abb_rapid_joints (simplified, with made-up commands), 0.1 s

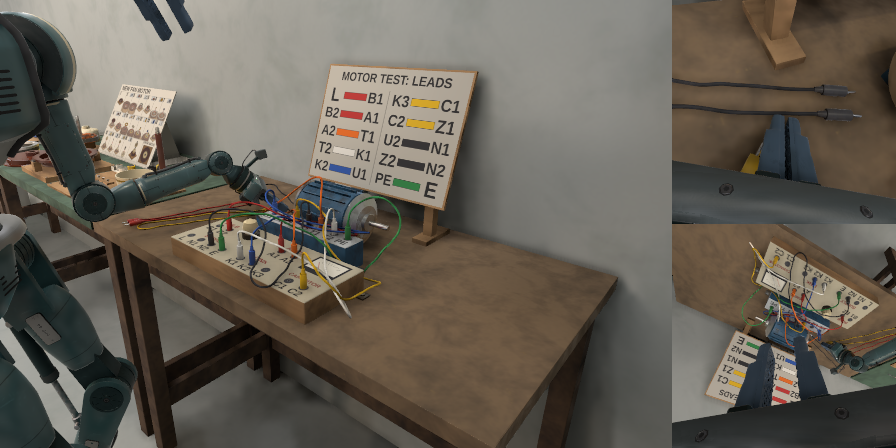R joints 124 58 -84 108 113 -87 -25, 426 -195 469, 35 34 -87, -93 19 -31, 20. L joints 10 -3 25 95 10 -55 158, 550 370 19, 76 10 -64, 13 -99 0, 2. Torso joints 453. Base. Camera 556 -858 456, 11 92 -37, 99 -11 0
T_ROB_R: MoveAbsJ [123.9,58.2,-84.1,108.4,113.3,-87.2,-25.5], v10, fine, tool0;
T_ROB_R: g_MoveTo 20.2;
T_ROB_L: MoveAbsJ [10.3,-2.9,24.9,94.6,9.6,-55.3,158.4], v10, fine, tool0;
T_ROB_L: g_MoveTo 2.1;
Set_torso [452.8];
Set_base [0.0,0.0,0.0];

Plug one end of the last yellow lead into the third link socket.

T_ROB_L: MoveAbsJ [10.5,-3.1,24.9,95.2,9.1,-55.9,158.6], v30, fine, tool0;
T_ROB_L: g_MoveTo 0.1;
Set_base [0.0,-0.2,0.0];
